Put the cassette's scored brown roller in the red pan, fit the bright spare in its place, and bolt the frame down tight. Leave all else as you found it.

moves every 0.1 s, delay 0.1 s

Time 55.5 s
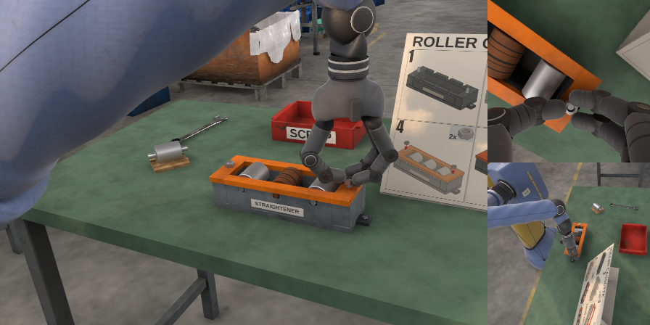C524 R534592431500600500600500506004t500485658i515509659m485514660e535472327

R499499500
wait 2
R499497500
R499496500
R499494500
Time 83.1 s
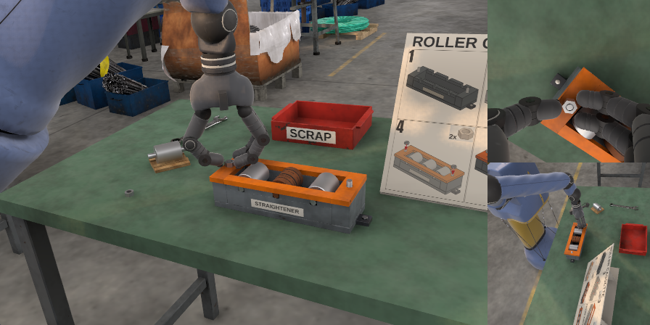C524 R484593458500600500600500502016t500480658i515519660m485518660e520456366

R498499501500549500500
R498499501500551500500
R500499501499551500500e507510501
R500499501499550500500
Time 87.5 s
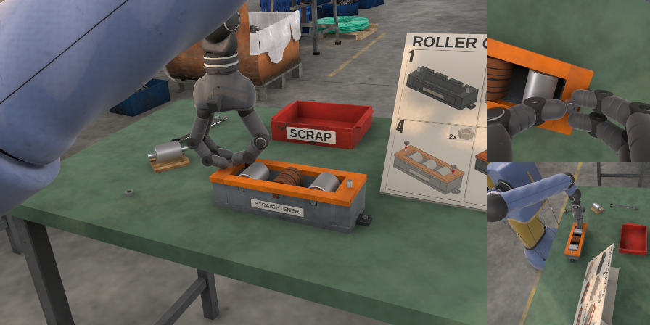C524 R485593458500600500401500516004t500485658i515512661m485510660e531472365

R499500501500451500500
R499500501500451499500e495494501
R499500501500451499500
R498500501500451500500e496493500
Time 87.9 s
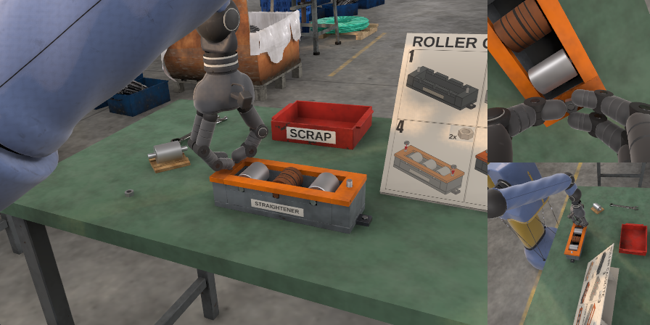C524 R485593459500600500416500446003t500485658i515512661m485510660e529468366

R498500501500451500500
R498500501501451500500e495493500
R498500500501452500500
R498500500500451500500
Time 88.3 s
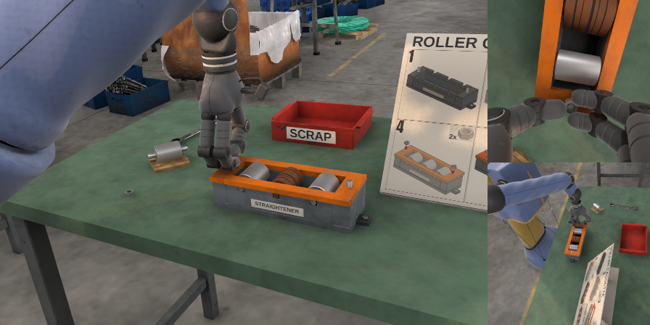C524 R485593459500600500471500404003t500485658i515512661m485510660e526464366

R498500500500451500500e495493501
R498500500500451500500
R498500500500451500500e494492500
R498500500500451500500
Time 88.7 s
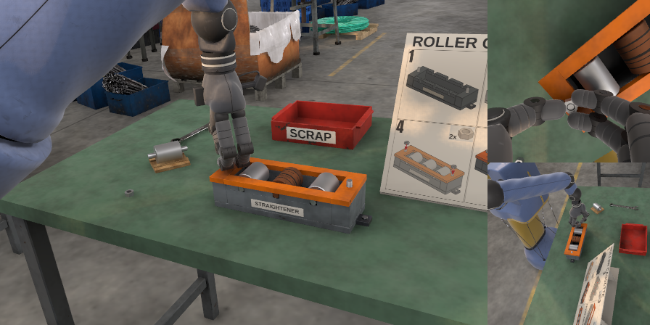C524 R484593459500600500541500409003t500485658i515512661m485510660e523461367

R498500500501451500500e495493499
R499500500501452500500
R499500500500451500500
R499500500500451500500e493493500
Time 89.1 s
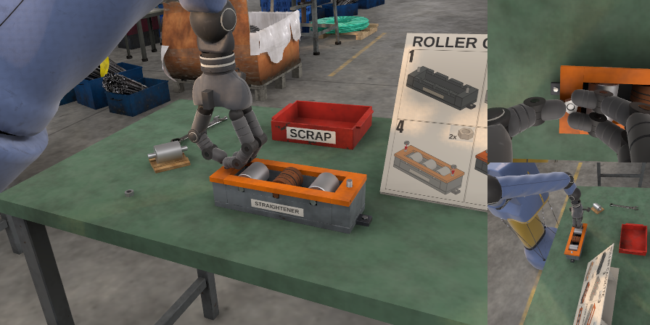C524 R484593459500600500591500459003t500485658i515512661m485510660e520457367

R499500500500451500500
R499500499500451500500
R499500499500451500500e494492501
R499500500500457500500
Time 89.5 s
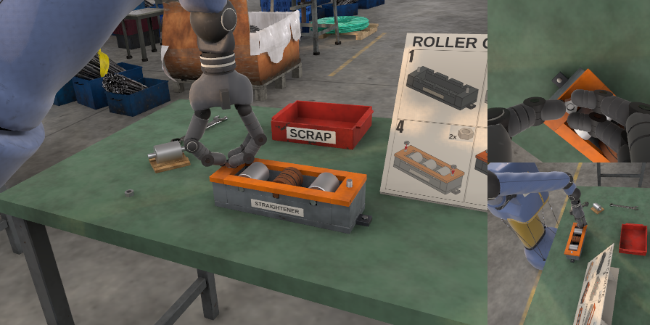C524 R484593458500600500596500529003t500485658i515512661m485509659e517454367

R499500500500475500500
hold
hold
R499499500500500500500
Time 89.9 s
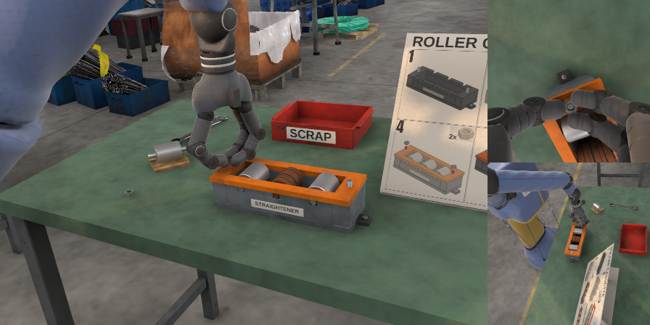C524 R484593458500600500582500558003t500485658i515512661m485509660e515451367

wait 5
Rt500504498m500497499
hold
hold
R498500500500502500500t500503498i500497498m500498499
R498500500500504500500t500501500i500499500m500499500
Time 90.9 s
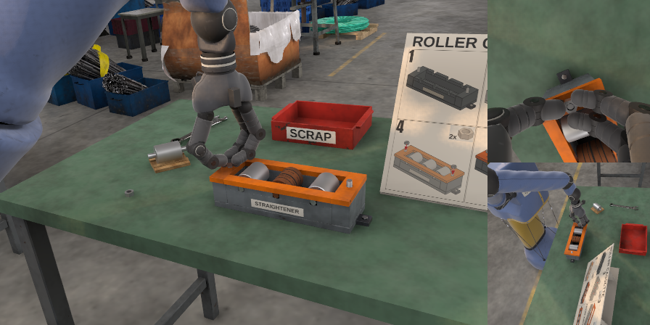C524 R484593458500600500582500557003t500485658i515512661m485509660e515451367

R498500500500504500500t500499500i500501500m500501500
R498500500500504500500t500497500i500503500m500503500
R498500500500504500500t500495500i500505500m500504500
R499500501500506500500t500495500i500507500m500508500
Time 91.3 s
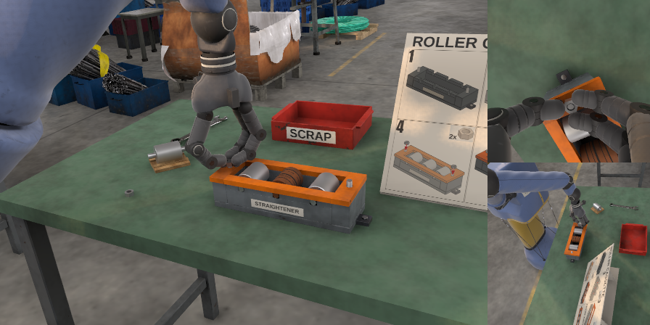C524 R484593458500600500585500552007t500483658i515514661m485511659e516452367

R499499501500514499500t500498501i500505500m500509501
R498499500500524499500i500502499m500506500
R498499500500535500500m500502500e506507500
R499499501500544500500
